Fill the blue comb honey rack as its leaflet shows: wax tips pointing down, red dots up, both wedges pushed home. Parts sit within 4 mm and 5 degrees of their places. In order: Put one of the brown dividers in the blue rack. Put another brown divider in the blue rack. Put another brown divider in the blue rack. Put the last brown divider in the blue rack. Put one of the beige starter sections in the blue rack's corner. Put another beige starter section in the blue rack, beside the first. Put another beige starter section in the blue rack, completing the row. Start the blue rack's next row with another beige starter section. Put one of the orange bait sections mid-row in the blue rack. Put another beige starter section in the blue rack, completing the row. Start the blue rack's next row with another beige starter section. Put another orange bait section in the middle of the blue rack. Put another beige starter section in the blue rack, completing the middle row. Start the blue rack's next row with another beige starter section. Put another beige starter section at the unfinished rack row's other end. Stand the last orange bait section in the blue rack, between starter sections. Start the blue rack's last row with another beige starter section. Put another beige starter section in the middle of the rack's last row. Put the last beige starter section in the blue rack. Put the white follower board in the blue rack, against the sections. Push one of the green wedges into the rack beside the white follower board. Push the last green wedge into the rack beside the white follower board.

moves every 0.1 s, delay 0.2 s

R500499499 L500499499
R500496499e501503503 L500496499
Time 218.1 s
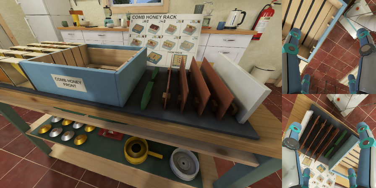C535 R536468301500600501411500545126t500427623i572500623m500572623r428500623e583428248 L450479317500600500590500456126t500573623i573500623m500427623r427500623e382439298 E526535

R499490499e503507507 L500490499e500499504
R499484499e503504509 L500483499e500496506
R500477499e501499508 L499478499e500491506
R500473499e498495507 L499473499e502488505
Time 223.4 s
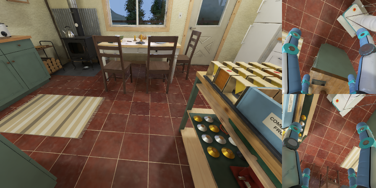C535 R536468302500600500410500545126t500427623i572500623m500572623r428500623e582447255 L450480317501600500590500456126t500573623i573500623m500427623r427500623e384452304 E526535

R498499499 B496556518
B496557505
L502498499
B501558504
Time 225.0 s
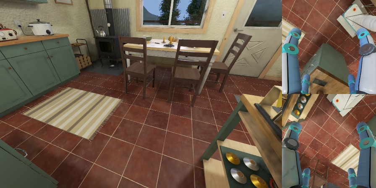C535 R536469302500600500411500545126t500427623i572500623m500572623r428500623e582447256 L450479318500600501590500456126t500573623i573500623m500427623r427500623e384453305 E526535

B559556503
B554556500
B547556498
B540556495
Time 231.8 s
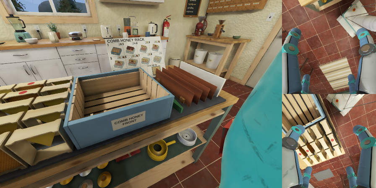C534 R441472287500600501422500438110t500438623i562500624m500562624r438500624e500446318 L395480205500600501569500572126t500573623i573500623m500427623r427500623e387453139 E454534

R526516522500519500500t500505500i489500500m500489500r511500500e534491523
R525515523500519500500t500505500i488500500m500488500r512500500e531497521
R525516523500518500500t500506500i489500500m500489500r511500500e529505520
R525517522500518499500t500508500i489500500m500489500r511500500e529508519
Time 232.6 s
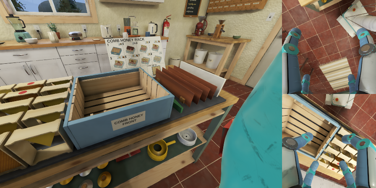C534 R463488307500600501401500489070t500454623i537500624m500537624r463500624e528446337 L395480205500600501569500572126t500573623i573500623m500427623r427500623e387453139 E454534

R525516523500518500500t500512500i487500500m500487500r513500500
R526516522500518500500t500512500i492500500m500494500r508500500
R525516522500518500500t500513500i494500500m500494500r506500500
R525516523500519499500t500513500i496500500m500496500r504500500
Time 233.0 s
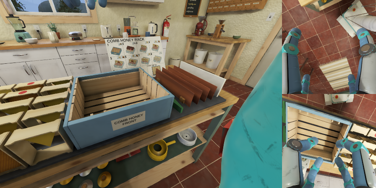C534 R474496317500600500401500517043t500467623i524500624m500524624r476500624e542450341 L395480205500600501569500572126t500573623i573500623m500427623r427500623e387453139 E454534

R525516522500519500500t500506498i488500496m500488496r512500496
R525516522500518500500t500503500i498500500m500498500r502500500
R525516522500518500500t500505498i493500497m500492497r507500497
R525516522500518500500t500512495i487500493m500486493r513500493
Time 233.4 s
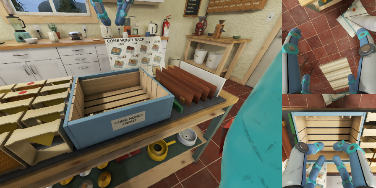C534 R485504327500600500410500545025t500478622i516500622m500516622r484500622e556454343 L395480205500600501569500572126t500573623i573500623m500427623r427500623e387453139 E454534

R525516523500518500500t500501500i501500500m500500499r499500500
R525516523500518500500t500498502i506500503m500507503r494500503
R525517522500518500500m500511505
R525517522500518499500i506500502r494500502
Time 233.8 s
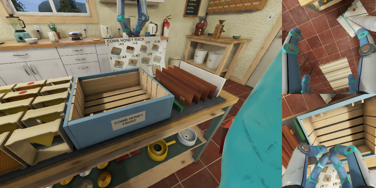C534 R496511338500600500426500568017t500482622i514500621m500513620r486500621e569456342 L395480205500600501569500572126t500573623i573500623m500427623r427500623e387453139 E454534

R525516522500518499500
R525516523501518500500m500501500
R525516523501518500500i501500500r499500500
R525516522500518500500
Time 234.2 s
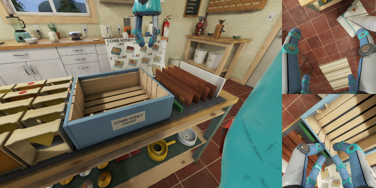C534 R507519348500600500448500585026t500480623i519500623m500520623r481500623e579458340 L395480205500600501569500572126t500573623i573500623m500427623r427500623e387453139 E454534

R525516522500518500500
R526516523500519500500
R525516522500518500500
R525516522501518500500
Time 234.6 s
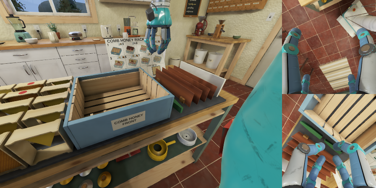C534 R519527358500600500474500597026t500480623i520500623m500520623r480500623e586459337 L395480205500600501569500572126t500573623i573500623m500427623r427500623e387453139 E454534

R525516523501518500500
R525516523500518500500
R525517522500518500500
R525516522500518500500
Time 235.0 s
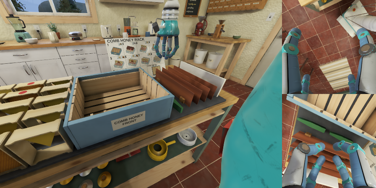C534 R530535368500600500502500600026t500480623i520500623m500520623r480500623e590460336 L395480205500600501569500572126t500573623i573500623m500427623r427500623e387453139 E454534

R523515521500518500500e502501499
R519512517501518500500
R514510512501516500500
R512515510500510500500
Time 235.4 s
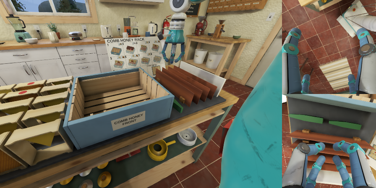C534 R539542377500600500529500596026t500480623i520500623m500520623r480500623e591461335 L395480205500600501569500572126t500573623i573500623m500427623r427500623e387453139 E454534

R511520510500504500500
R508521507
R504517503
R502509500
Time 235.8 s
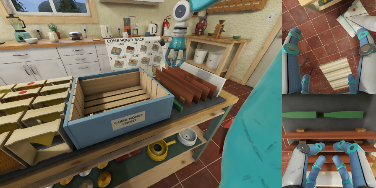C534 R544550381500600499538500592026t500480623i520500623m500520623r480500623e590465336 L395480205500600501569500572126t500573623i573500623m500427623r427500623e387453139 E454534

R501502499
hold
hold
hold
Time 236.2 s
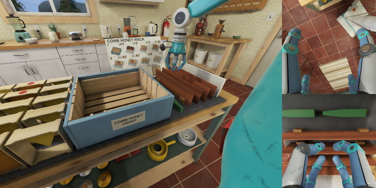C534 R544553382500600500538500592026t500480623i520500623m500520623r480500623e590466337 L395480205500600501569500572126t500573623i573500623m500427623r427500623e387453139 E454534

hold
R500497499
hold
hold
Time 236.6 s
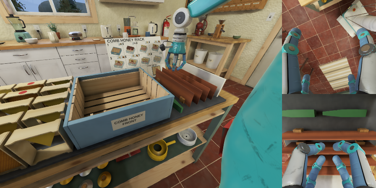C534 R544553381500600500538500592026t500480623i520500623m500520623r480500623e590466337 L395480205500600501569500572126t500573623i573500623m500427623r427500623e387453139 E454534

hold
R499501501
R498504502
R498510502
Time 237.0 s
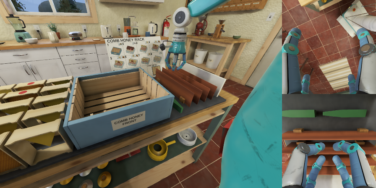C534 R544553382500600500538500592026t500480623i520500623m500520623r480500623e590466337 L395480205500600501569500572126t500573623i573500623m500427623r427500623e387453139 E454534

R499516502500501500500
R499522501
R500526500
R500524499
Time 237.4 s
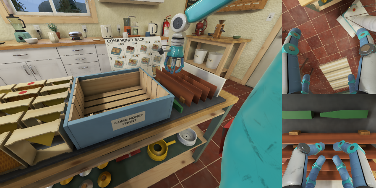C534 R543560383500600500539500592026t500480623i520500623m500520623r480500623e587470338 L395480205500600501569500572126t500573623i573500623m500427623r427500623e387453139 E454534

R501519500
R501513500
R500508499
hold
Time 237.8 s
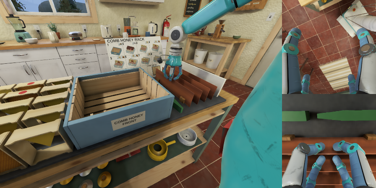C534 R543569383500600500539500592026t500480623i520500623m500520623r480500623e585476339 L395480205500600501569500572126t500573623i573500623m500427623r427500623e387453139 E454534

hold
R501498500t500505500i496500500m500496500r504500500
Rt500506500i495500500m500495500r505500500
Rm500495500
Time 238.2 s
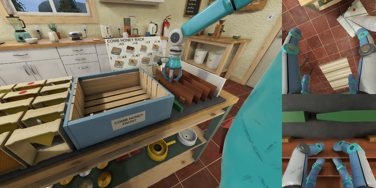C534 R543570383500600500539500592025t500481623i519500623m500519623r481500623e584476340 L395480205500600501569500572126t500573623i573500623m500427623r427500623e387453139 E454534

Rt500506500i495500500m500495500r505500500
Rt500506500i495500500m500495500r505500500
Rt500506500i495500500m500495500r505500500
Rt500506500i495500500m500494500r505500500
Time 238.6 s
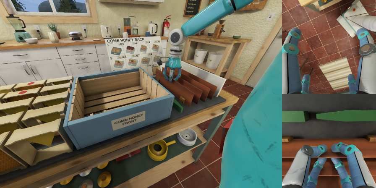C534 R543570383500600500539500592012t500488624i514500623m500514623r486500623e584476339 L395480205500600501569500572126t500573623i573500623m500427623r427500623e387453139 E454534

Rt500506500i495500500m500494500r505500500
Rt500501500i495500500m500499500r501500500
Rt500500499i494500500m500499499
Rt500508496i492500496m500490495r509500496
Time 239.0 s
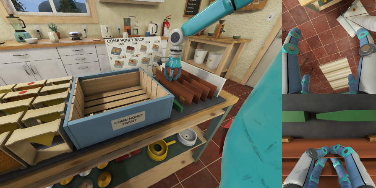C534 R543570383500600500539500592005t500492625i510500624m500511625r489500624e584476340 L395480205500600501569500572126t500573623i573500623m500427623r427500623e387453139 E454534

Rt500519489i479500485m500476484r523500485
Rt500527482i469500473m500465473r534500473
Rt500528478i467500468m500464468r535500469
R501498500t500527479i468500470m500465470r534500471
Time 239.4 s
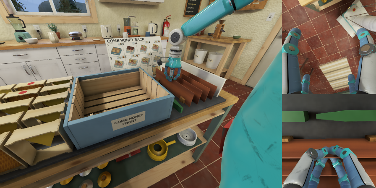C534 R543570383500600500539500592001t500494624i507500623m500508623r491500623e584476340 L395480205500600501569500572126t500573623i573500623m500427623r427500623e387453139 E454534

R500491500
R500481500
R500467499
R500455499
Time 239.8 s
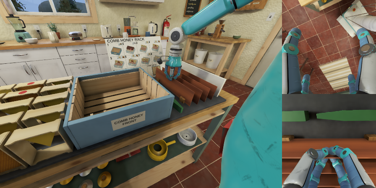C534 R543567383500600500539500592000t500494624i507500623m500508623r492500623e585474339 L395480205500600501569500572126t500573623i573500623m500427623r427500623e387453139 E454534

R500448500e510472493
R500448499
R497450499
R494456498500499500500
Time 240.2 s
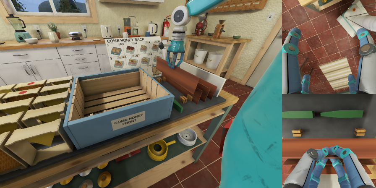C534 R543546383500600500539500592000t500494624i507500623m500508623r492500623e590463336 L395480205500600501569500572126t500573623i573500623m500427623r427500623e387453139 E454534

R489470497500494500500
R483484496499488500500
R477493496499484499500
R473497495500483499500
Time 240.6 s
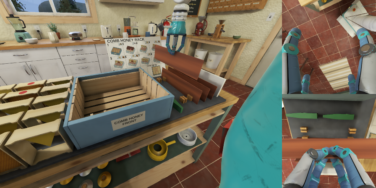C534 R538532382500600500530500595000t500494624i507500623m500508623r492500623e590460336 L395480205500600501569500572126t500573623i573500623m500427623r427500623e387453139 E454534

R471499494500483500500
R470499493500482500500
R469498494500482500500
R470498494500482500500
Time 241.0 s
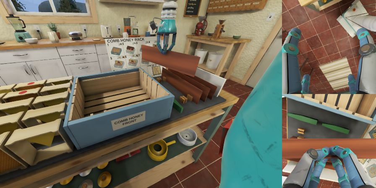C534 R525532379501600500504500600000t500494624i507500623m500508623r492500623e582462339 L395480205500600501569500572126t500573623i573500623m500427623r427500623e387453139 E454534

R470499493500482500500
R470499493500483500500
R470499494500483500500
R470499494500482500500e473502506
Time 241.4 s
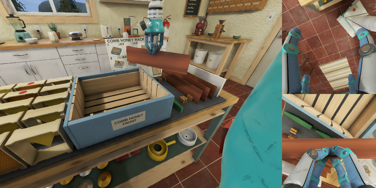C534 R512532377502600500476501597000t500494624i507500623m500508623r492500623e573465343 L395480205500600501569500572126t500573623i573500623m500427623r427500623e387453139 E454534

R470498493500482499500
R470498493500483499500
R470499493500482500500
R470499494500482500500
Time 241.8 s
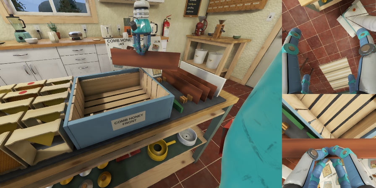C534 R498532374503600500451501587000t500494624i507500623m500508623r492500623e561466345 L395480205500600501569500572126t500573623i573500623m500427623r427500623e387453139 E454534

R470498494500482500500i467499469r533499471
R470498493500482500500
R470498493500483500500
R470499493500483500500
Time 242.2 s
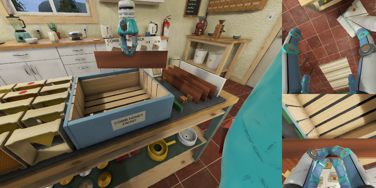C534 R484532372503600501429502570000t500494624i507500623m500508623r492500623e549469345 L395480205500600501569500572126t500573623i573500623m500427623r427500623e387453139 E454534

R471499493500482500500
R472499494500483500500
R477500495500485500500
R483503496500488500500
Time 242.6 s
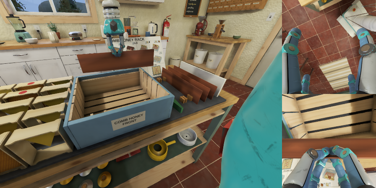C534 R471532369503600501413502549000t500494624i507500623m500508623r492500623e537471343 L395480205500600501569500572126t500573623i573500623m500427623r427500623e387453139 E454534

R490507497500494500500
R495509498i467499469m499466471r533499471
R498506499
hold
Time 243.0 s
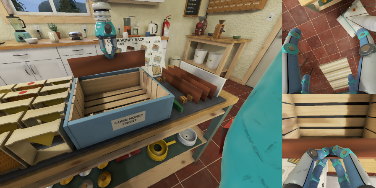C534 R465535368504600501408503539000t500494624i507500623m500508623r492500623e531473342 L395480205500600501569500572126t500573623i573500623m500427623r427500623e387453139 E454534

hold
R501499499
hold
R502499500
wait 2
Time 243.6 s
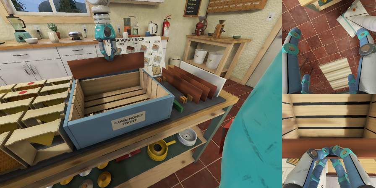C534 R465536368504600501408503539000t500494624i507500623m500508623r492500623e531474342 L395480205500600501569500572126t500573623i573500623m500427623r427500623e387453139 E454534

hold
R501500497502499500500
R500503495503499499500
R501505497502500499500
R500506498
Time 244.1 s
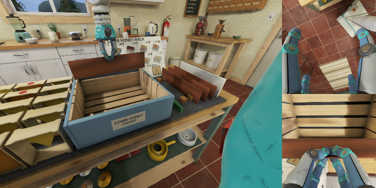C534 R466537367504600503408502538000t500494624i507500623m500508623r492500623e531474342 L395480205500600501569500572126t500573623i573500623m500427623r427500623e387453139 E454534

R500506499i467499468m499466471r533499471e500500499
R500506499
R499503499i467499468m499466471r533499471
R498502498i467499468m499466471r533499471
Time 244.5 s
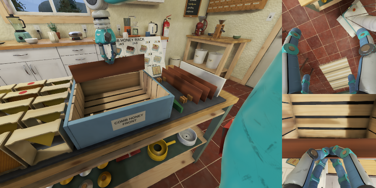C534 R465540367504600504408502539000t500494624i507500623m500508623r492500623e530475342 L395480205500600501569500572126t500573623i573500623m500427623r427500623e387453138 E454534

R498501498500500501500i467499468m499466471r533499471
R500501499i467499468m499466471r533499471
R500502499499500502500i467499468m499467471r533499471
R501504500499500502500i467499468m499467472r533499472
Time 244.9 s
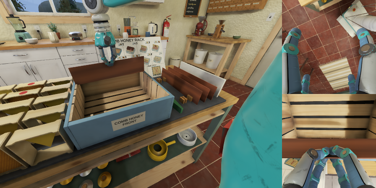C534 R465542367504600504408502539000t500494624i507500623m500508623r492500623e530476341 L395480205500600501569500572126t500573623i573500623m500427623r427500623e387453138 E454534

R501506499499500502500i467499468m499467472r533499472
R501507499i467499468m499467472r533499472
R501509500500500501500i467499468m499467472r533499472
R502513499i467499468m499467472r533499472
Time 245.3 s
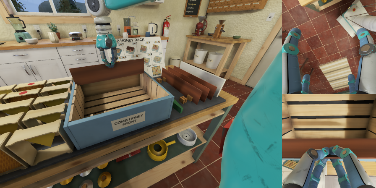C534 R465545367502600503408500539000t500494624i507500623m500508623r492500623e531478342 L395480205500600501569500572126t500573623i573500623m500427623r427500623e387453138 E454534

R502521499i467499468m499467472r533499472
R501529500i467499468m499467472r533499472
R502533500i467499468m499467472r533498472
R501532499i467499468m499467472r533498472
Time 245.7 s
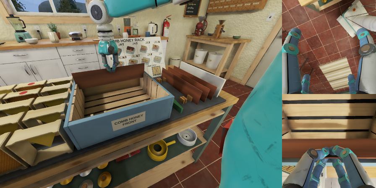C534 R465553367501600503408500539000t500494624i507500623m500508623r492500623e531483341 L395480205500600501569500572126t500573623i573500623m500427623r427500623e387453138 E454534

R501524499i467499468m499467472r533498472
R501515499t500521485i473499477m499473480r527499480
R501506499t500508496i489499494m500490495r510499495
Rt500499500i501500500m500501500r499500500
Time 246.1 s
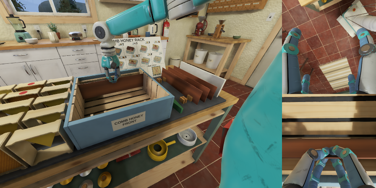C534 R466566367501600503408500539000t500494624i507500623m500508623r492500623e528490339 L395480205500600501569500572126t500573623i573500623m500427623r427500623e387453138 E454534

Rt500498500i502500500m500502500r498500500
R501498499t500497499i503500499m500503499r497500499
Rt500496499i504500499m500503499r497500499
Rt500489499i510500499m500509499r490500499
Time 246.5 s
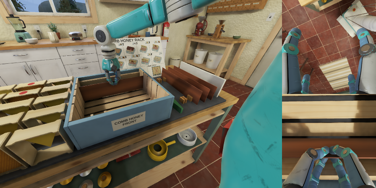C534 R466567367501600503408500539006t500492624i509500623m500511624r489500624e528490339 L395480205500600501569500572126t500573623i573500623m500427623r427500623e387453138 E454534

R501498499i509500500m500510499r489500499
Rt500494500i506500501m500508500r492500500
Rm500502501r499500501
Rm500499501
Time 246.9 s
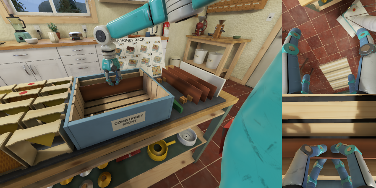C534 R466567367501600503408500539023t500482623i517500622m500518622r481500622e528490339 L395480205500600501569500572126t500573623i573500623m500427623r427500623e387453138 E454534

hold
Rm500498500r502500500
hold
hold
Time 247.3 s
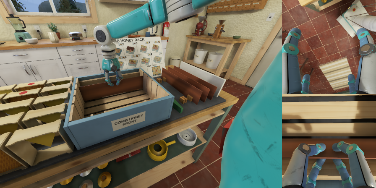C534 R466567367501600503408500539024t500482623i518500623m500519623r481500623e528490339 L395480205500600501569500572126t500573623i573500623m500427623r427500623e387453138 E454534

hold
hold
R500498500
hold
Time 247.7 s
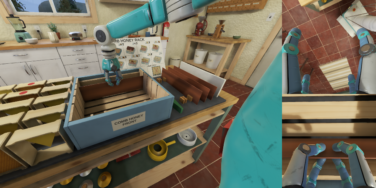C534 R466567367501600503408500539023t500482623i518500623m500518623r482500623e528490339 L395480205500600501569500572126t500573623i573500623m500427623r427500623e387453138 E454534

hold
hold
R500491499
R501481499e503487505
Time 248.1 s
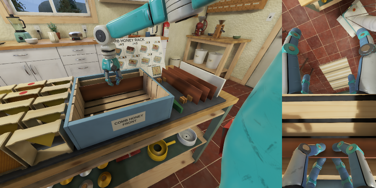C534 R465567367501600503408500539023t500482623i518500623m500518623r482500623e528490339 L395480205500600501569500572126t500573623i573500623m500427623r427500623e387453138 E454534

R501467500
R503459500t500498500i502500500m500502500r498500500
R509464502500503500500
R516477503500506500500t500499500
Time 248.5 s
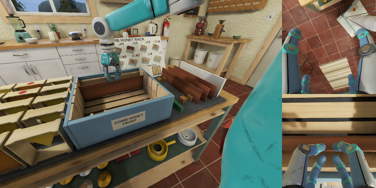C534 R466556367501600503408499539023t500482623i518500623m500518623r482500623e531482341 L395480205500600500569500572126t500573623i573500623m500427623r427500623e387453139 E454534

R522489504499511500500
R527496505499515500500
R531498507500517500500
R534498508500517501500
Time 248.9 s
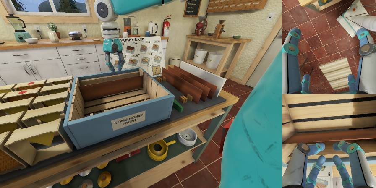C534 R473547369501600503414500550026t500480623i520500623m500520623r480500623e541478344 L395480205500600501569500572126t500573623i573500623m500427623r427500623e387453139 E454534

R535499507500517501500e531493503
R535499507500518500500e527492502
R535499508499518500500
R535500508499517500500
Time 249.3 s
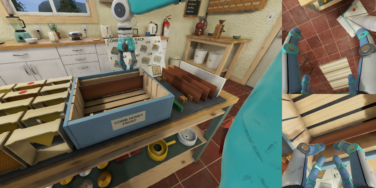C534 R488548372501600503430499571026t500480623i520500623m500520623r480500623e554475345 L395480205500600501569500572126t500573623i573500623m500427623r427500623e387453139 E454534

R535499508500517500500
R536499507500518500500
R535499507500518500500
R535499508500517500500
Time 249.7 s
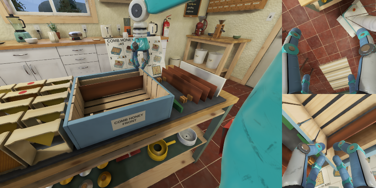C534 R504548376501600502452499588026t500480623i520500623m500520623r480500623e567473344 L395480205500600501569500572126t500573623i573500623m500427623r427500623e387453139 E454534

R535499508499517501500
R535499508499518501500
R534499508500517500500
R535499507500517500500
